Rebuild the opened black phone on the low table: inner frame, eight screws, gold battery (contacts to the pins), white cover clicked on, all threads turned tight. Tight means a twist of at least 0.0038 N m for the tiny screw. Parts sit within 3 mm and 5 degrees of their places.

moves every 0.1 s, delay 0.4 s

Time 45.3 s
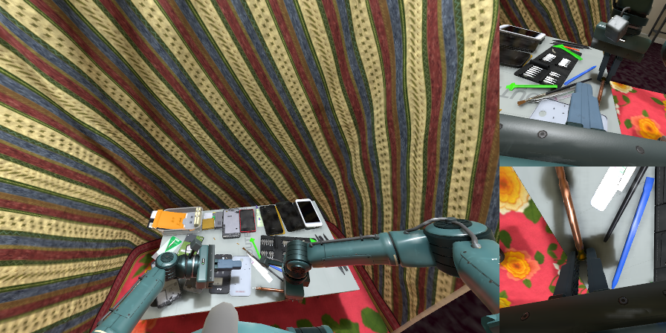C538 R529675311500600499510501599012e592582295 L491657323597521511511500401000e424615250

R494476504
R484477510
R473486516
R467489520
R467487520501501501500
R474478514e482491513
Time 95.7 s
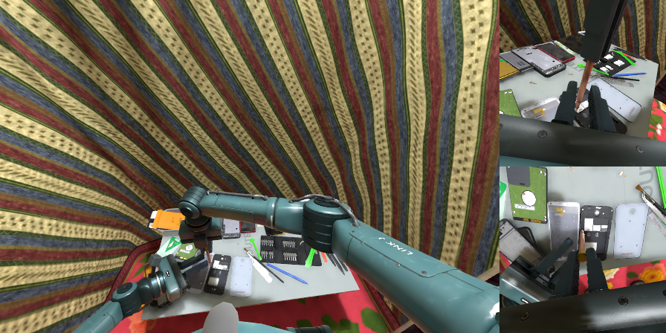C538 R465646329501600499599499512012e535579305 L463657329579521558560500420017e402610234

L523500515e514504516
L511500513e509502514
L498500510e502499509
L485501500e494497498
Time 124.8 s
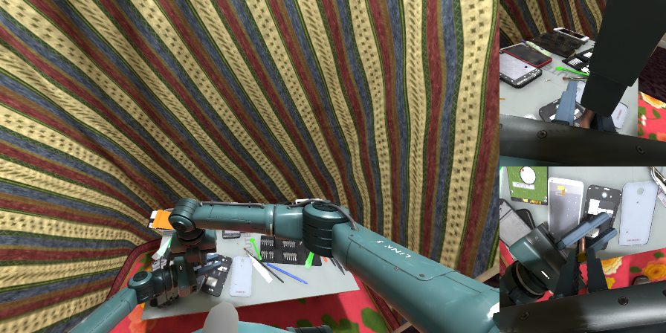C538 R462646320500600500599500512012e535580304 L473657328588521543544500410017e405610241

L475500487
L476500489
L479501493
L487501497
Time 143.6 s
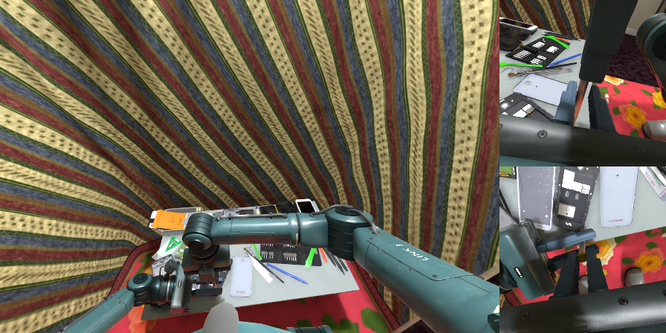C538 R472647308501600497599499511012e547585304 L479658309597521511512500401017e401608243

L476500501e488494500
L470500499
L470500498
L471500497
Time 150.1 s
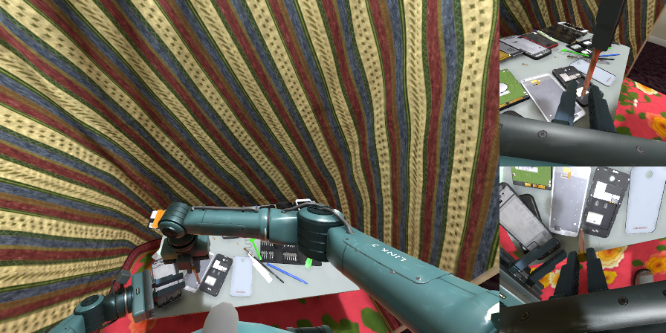C538 R458645314501600497599499511012e532581302 L449657313587521544545500411017e392603228

hold
hold
R501503500 L509499500
R501504499 L517498500
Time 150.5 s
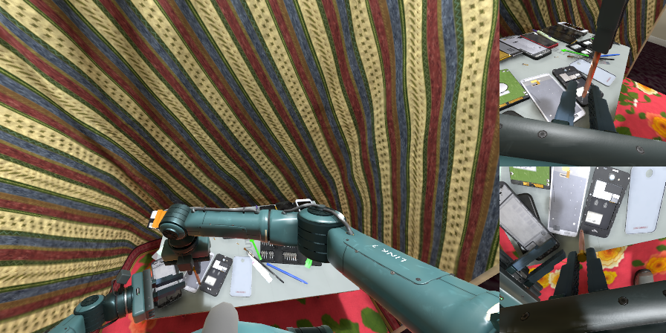C538 R459646314501600497599499511012e532582302 L449657313587521544545500411017e392603228

R501505499 L519499502
R502506499 L518499504
R502506499499500499500 L516499504
L514500503
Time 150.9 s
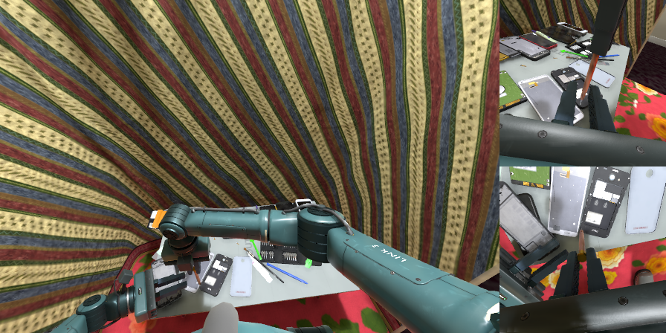C538 R459646314501600497599499511012e532582302 L451657313587521544545500411017e392603228

L517500505
L523500509
L526500511
R501506500500500500500 L524500511
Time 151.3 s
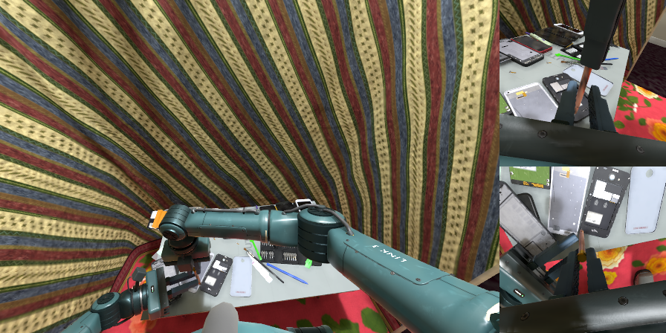C538 R459646314501600498599499511012e532582302 L459657315587521544545500411017e394605229

L513500512
R501506500 L500500511
L485501502
L478500492e488494493
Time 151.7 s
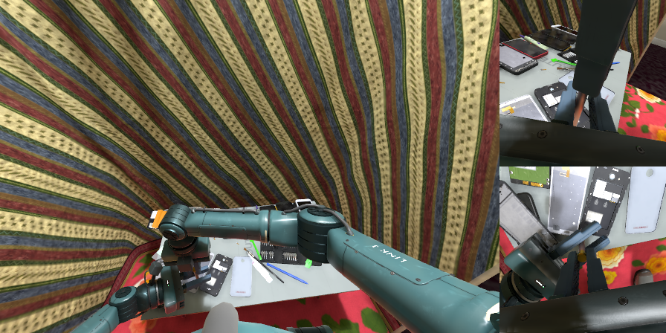C538 R459646314501600497599499511012e532582302 L468657319587521544545500411018e398608233

R502506499 L472501489e485492490
L474500489e488493489
L485500488e492495488
R502506499500500500500 L499500489e496498491
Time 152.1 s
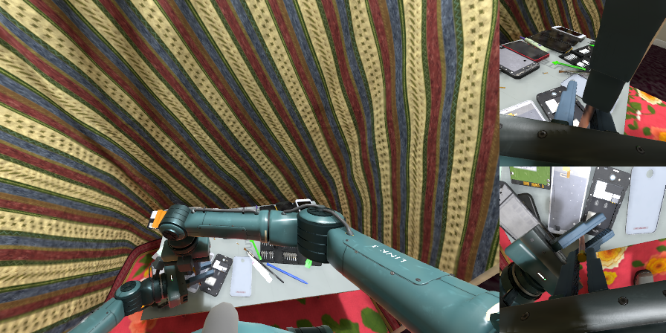C538 R458646314501600498599499512012e532582302 L467657321588521543544500410018e400609236

L514500497e503502499
L522500507e509506508
L527500511e512508512
Re499499501 L525500511e512507513
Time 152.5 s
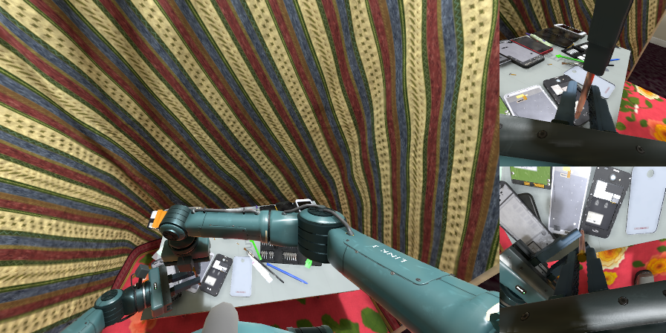C538 R458646314500600498599500512012e532582302 L460657316587521544545500411017e395606231

L513500512e509504512
L499501511e504501510
R501506500501500500500 L486500503e496497502
L478500493e490495492
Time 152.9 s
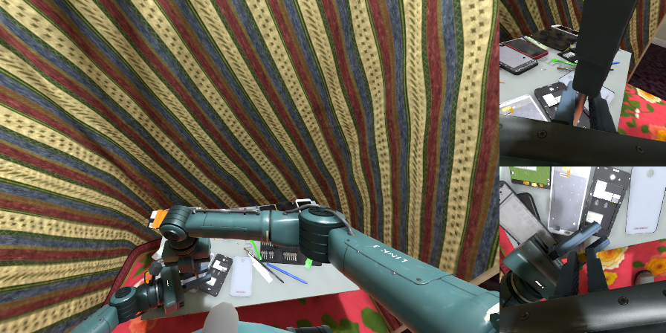C538 R459646314500600498599500512012e533582302 L469657319587521544545500411017e398607233

L472501489e488493488
L474501488e488493488
L486500488
L500500489
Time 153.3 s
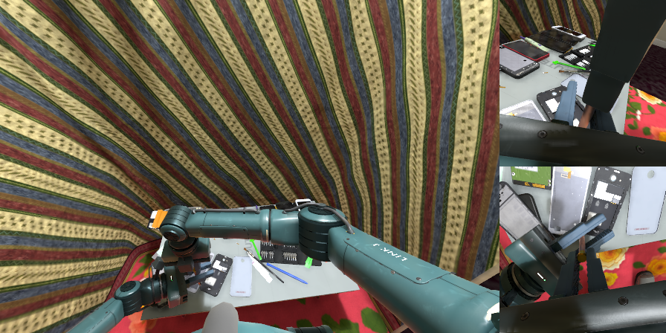C538 R458646314500600499599500512012e533581303 L467657321588521543544500410018e399608236

R502506499500500499500 L514500497
L522500507
L528500511
L526500512
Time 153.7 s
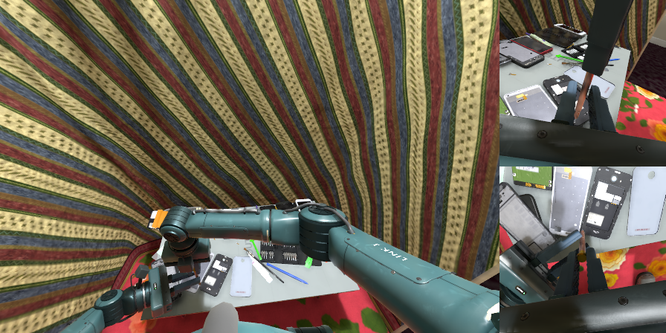C538 R458646314499600499599501512012e533582303 L460657316587521544545500411017e395605231

R501506500 L514500512
L500501511
L486501503
L478500493
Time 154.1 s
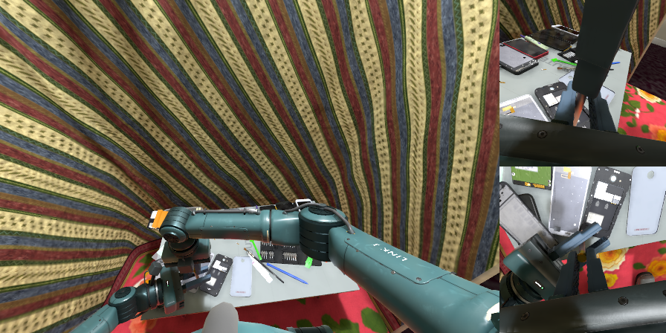C538 R459647314500600500599500512012e533582303 L468657319587521544545500411018e398608233

R502506499500501500500 L472500489
L472500488
R503506499500500499500 L473501487e487491489
L475500487e487491490
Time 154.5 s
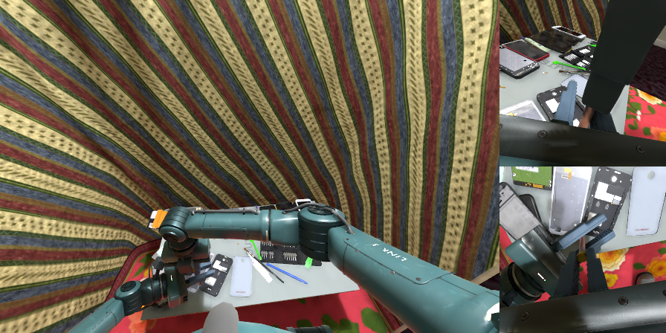C538 R458647314500600500599500512012e532582303 L467657321588521543544500410018e400608236

L476500490
R503506500 L479501493
L486501496
hold
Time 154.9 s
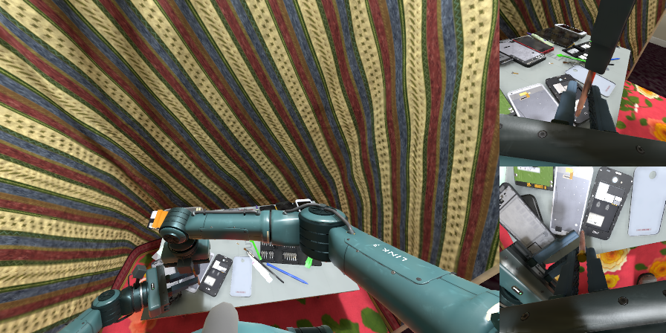C538 R458647314499600501599501512012e533582303 L456657316587521544545500410017e395605231

hold
hold
R501502500
R501497499
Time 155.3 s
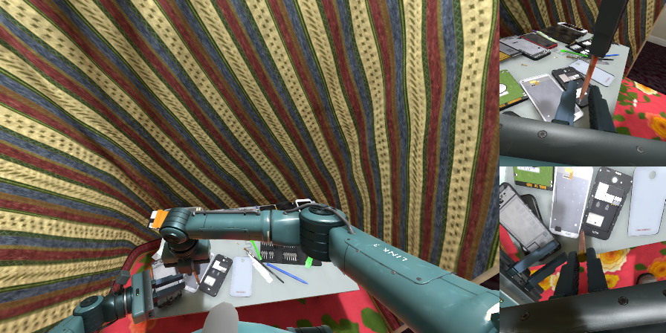C538 R458647314499600501599501512012e533582303 L449657313587521544545500411017e391603228

R500494499
R500492501 L501500501
R504494505499500500500 L507500505500498500500
R509497510 L514501510500495500500
R516499515 L520501514500494500500
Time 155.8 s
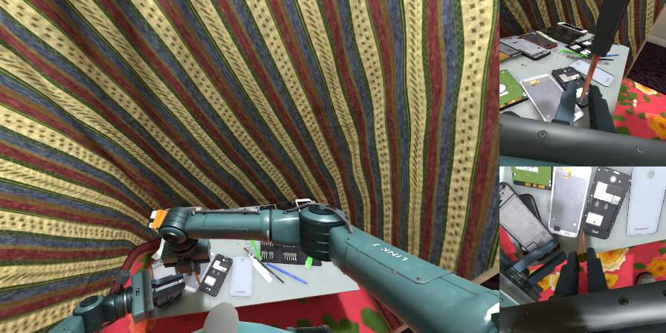C538 R459646314500600500599500511012e533582303 L449657313587521544545500411017e391603228

R522499519 L522501516500493500500
R525500522 L523500516500493500500
R527501523 L524500516500493500500
R528501524 L523501517500493500500
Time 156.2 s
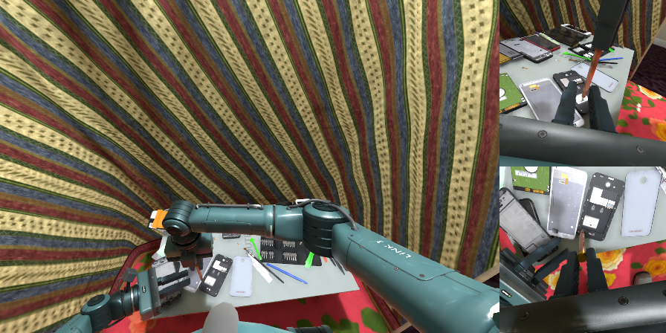C538 R461644317500600499599500511012e535580304 L453657316585521548549500413017e393604228

R528500524 L523501517500492500500
R524501520e517495505 L523501516500492500500
R519502515e513495504 L522500515500493500500
R510504508 L513500509
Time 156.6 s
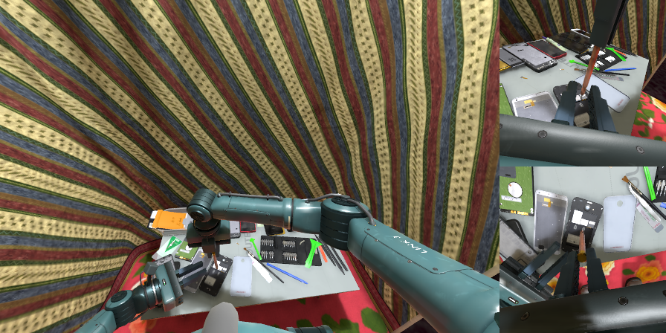C538 R473644326500600499599500511012e544580306 L464657323580521556558500418017e399608230

R503504502 L504500503
R500503500
hold
hold
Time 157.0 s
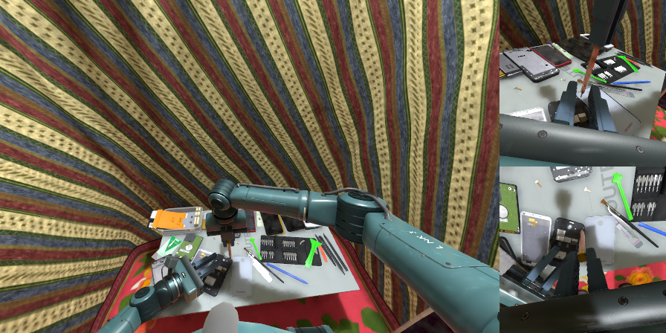C538 R482644334500600499599500511012e552578308 L473657330574521565566500425017e407613232

hold
L500500500
hold
R500501499
R500502499
R500503499
hold
R500502500
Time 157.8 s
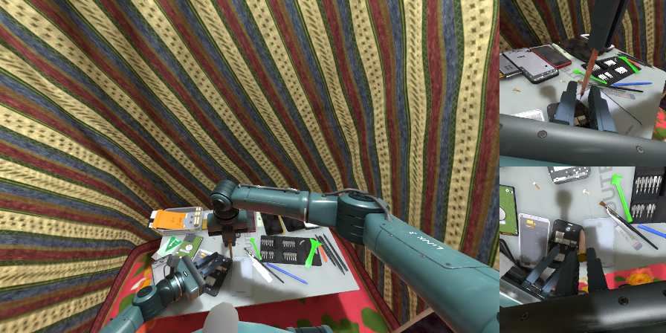C538 R482645335500600499599500511012e552578308 L474657330573521565566500425017e408613232

R500502500
hold
hold
R501503499 L508500504
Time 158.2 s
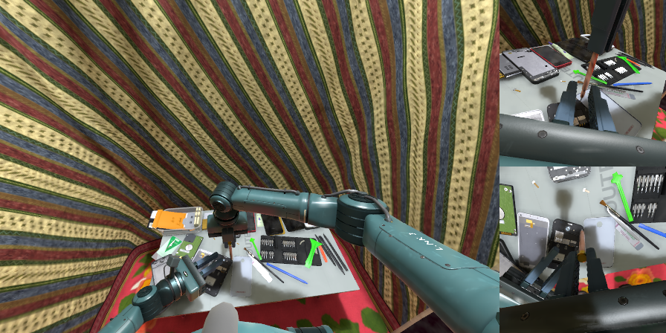C538 R482646334500600499599500511012e552579308 L474657330573521565566500425017e408613232

R501505499 L516500508
L518500509
L515500508
L513500506
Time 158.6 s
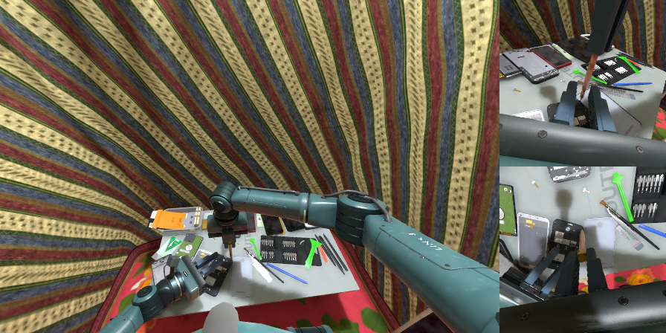C538 R482646334500600499599500511012e552579308 L474657330573521565566500425017e408613232

L514500504
L517500509e508501513
L520500515
L522500518
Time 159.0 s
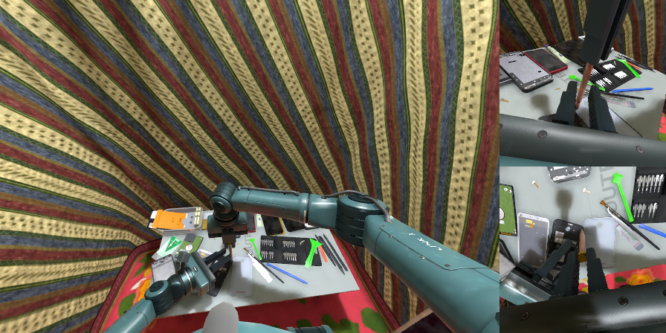C538 R482646334500600500599500511012e552579308 L480657334573521565566500425017e412614236

L521500518e515499522
L510500516
L496501510
L485501498
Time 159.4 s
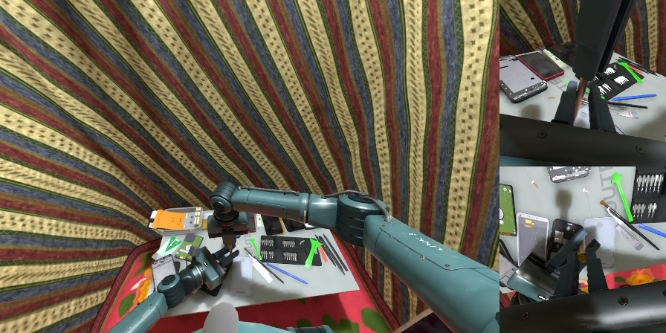C538 R482646334500600499599500511012e552579308 L487657338573521565566500425017e416615242

L480500487
L476500482
L476500481
L478501481
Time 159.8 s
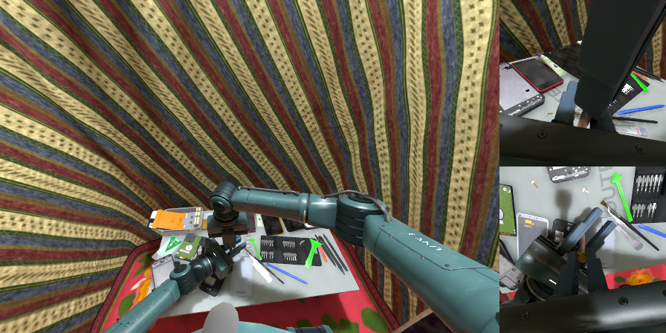C538 R482647334500600499599500511012e552579308 L492657345573521565566500425017e420615249

L480501482
L481501485
L482500488
L489500493
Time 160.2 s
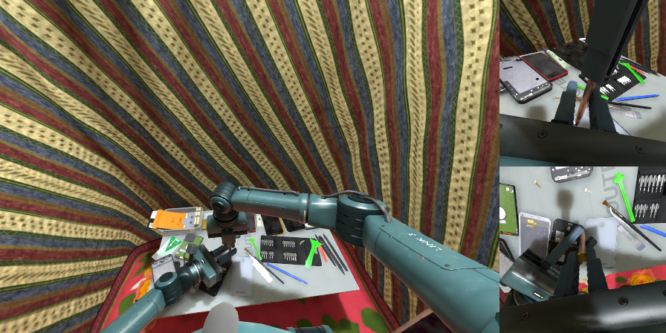C538 R482646334499600500599501512012e552579308 L483657338573521565566500425017e413614241

L496500498
hold
hold
R501501499 L496494496
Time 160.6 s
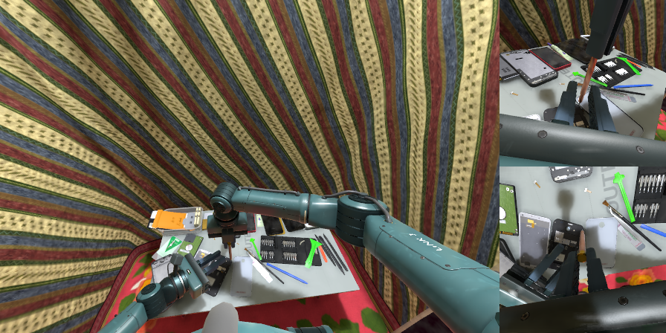C538 R482647334499600500599501512012e552579308 L474657331573521565566500425017e407613234

R501497499 L492487492
R500493500 L490486491499501502500
R499491500 L491488493499503505505
R500493500500499500500 L492492496498506507500
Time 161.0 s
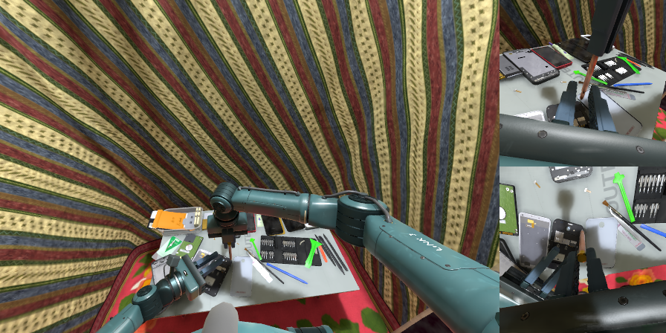C538 R482647334499600500599501512012e552579308 L473657331573521565566500425017e407612233

R503495499500497500500 L493496496497508509506
R510497494502488502500 L493497496497509511500
R517499489504479505500 L493497496497510512504
R521501486505473506500 L492497497496510512500
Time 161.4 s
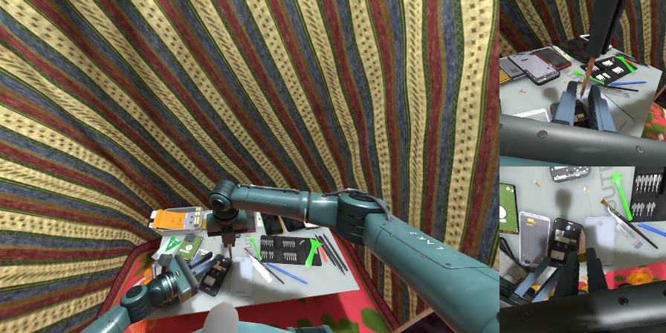C538 R482644334500600499599500512012e552578308 L470651327574524563565502424021e398608232

R523502485506471506500 L492498497496509511505
R524502484506471506500e541495494 L492498496497509511500
R524501484506470506500e540493492 L492497496497510511504
R523501484505471506500e538493490 L491497496496510511500e492469525
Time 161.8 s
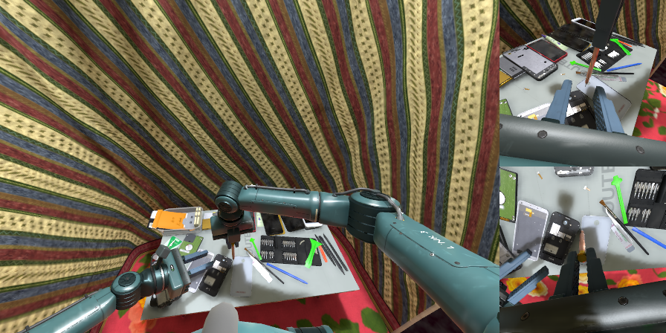C538 R486643331497600502596503529012e560578308 L467650326576539552553507416031e386596242

R523502483505471506500e537493488 L491498496496509512504e494470524
R523501483506471506500 L491497496497509512500
R523501483506471506500 L491497497497509511504
R522503484505472506500 L491497497496510512500
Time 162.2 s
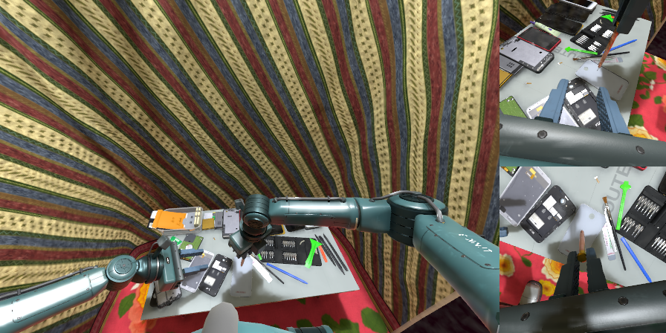C538 R496643324485599508573506568012e578576305 L463649324575554539539511409040e380582253

R519505486505475505500 L492497496496510512504
R513511490503483503500 L492497496496509511500
R509517495501492501500 L491497497496509511504
R515521497500497497500 L490497497497509512500
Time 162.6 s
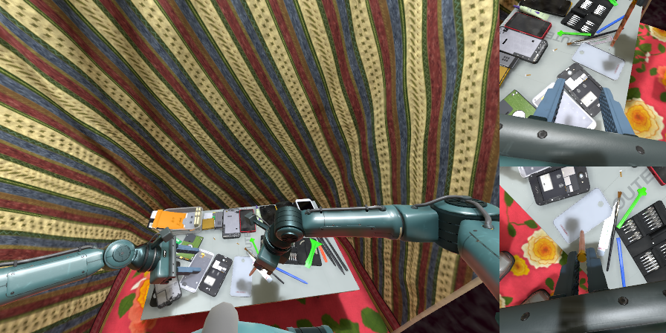C538 R507644317473596507536504593012e594573299 L459647323568568526525512404048e378571261

R524522497500499492500 L490496497497509512504
R529525497499500489500 L490496497496509511500
R529532496498501487500 L490496497496509511505
R524533497498501486500e490507505 L490496497497510512500
